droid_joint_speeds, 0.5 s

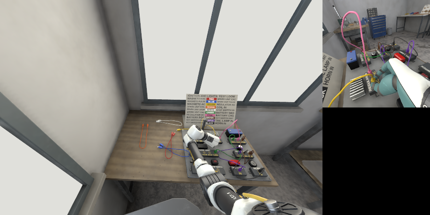R joints 20 14 58 -43 -89 159, 436 -525 61, 37 -59 -72, -82 -57 4, 0, tips 15 36 124, 16 56 126, 7 45 63, -10 43 56, -22 42 51. Torso joints 443. Base. Camera 75 -25 738, 75 -20 -63, -25 -97 0

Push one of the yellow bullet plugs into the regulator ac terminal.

[0.01, -0.01, -0.04, -0.01, 0.02, 0.02, 1.00, 0.003, 0.014, -0.010, 0.003, -0.012, -0.009, 0.000, 0.000, 0.000, 0.000, 0.000, 0.000, 0.000, 0.000, 0.000, 0.000, 0.000, 0.000, 0.000]
